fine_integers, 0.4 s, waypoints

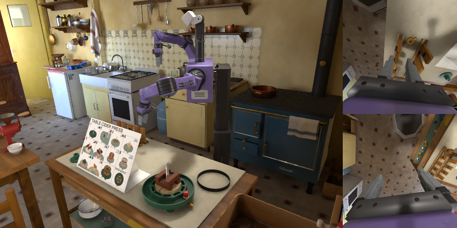R 371 -207 486, 0 0 -100, 0 100 0, 94. L 425 220 169, 22 -11 -97, 47 88 1, 34. Base. Camera -3 1705 794, 14 -93 -35, -99 -14 -4
37113,-20687,48609,-30,31401,10,9400,42510,22024,16892,6985,28170,-786,3372,0,0,0

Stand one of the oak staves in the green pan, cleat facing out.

37045,-20621,48643,-30,31402,18,9400,42874,21193,11380,7524,27944,-955,3372,0,0,0
